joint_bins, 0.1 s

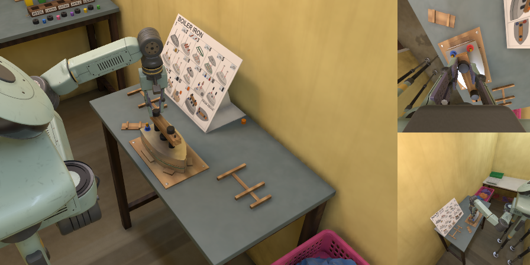R joints -88 108 69 101 67 106 91, 604 254 164, 0 0 -100, 94 -35 0, 25. Torso joints 603. Base. Camera 122 -726 1023, 41 62 -67, 83 -55 0

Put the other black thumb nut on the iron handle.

128 127 127 129 129 128 172 46 129 128 128 128
